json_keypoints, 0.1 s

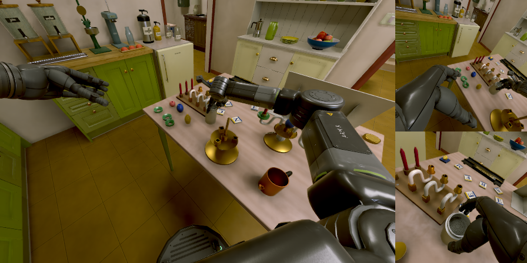R 640 -278 103, 22 19 -96, 66 -75 0, 75, tips 15 2 125, 24 92 126, 6 91 125, -10 40 66, -21 40 59. L 455 124 359, 9 -77 -63, -98 -19 9, 96, tips 15 12 123, 21 -106 124, 4 -106 125, -13 -107 122, -28 -104 102. Base. Camera 83 -23 541, 66 -20 -72, -29 -96 1
{"right": {"points": [614.1, -300.9, 217.5, 609.1, -242.2, 102.8, 671.3, -313.4, 102.6], "thumb": [15.3, 1.8, 124.6], "index": [23.7, 91.7, 125.5], "middle": [5.8, 91.1, 125.3], "ring": [-10.0, 40.2, 66.4], "little": [-21.5, 39.5, 59.2]}, "left": {"points": [444.8, 216.5, 434.1, 398.6, 112.9, 364.0, 512.0, 134.9, 353.1], "thumb": [15.0, 12.0, 123.1], "index": [21.1, -105.6, 124.2], "middle": [4.0, -106.2, 125.3], "ring": [-12.6, -106.9, 121.5], "little": [-28.1, -104.4, 102.2]}, "base": [0.0, 0.0, 0.000]}

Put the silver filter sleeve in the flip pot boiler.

{"right": {"points": [614.1, -301.0, 217.6, 611.7, -245.3, 102.9, 668.7, -310.6, 102.8], "thumb": [15.3, 5.8, 124.6], "index": [23.7, 87.7, 125.5], "middle": [6.4, 86.0, 125.3], "ring": [-10.0, 40.3, 67.0], "little": [-21.2, 39.6, 59.1]}, "left": {"points": [444.8, 216.2, 434.2, 398.6, 112.7, 364.0, 512.0, 134.6, 353.0]}, "base": [-0.1, 0.0, 0.000]}
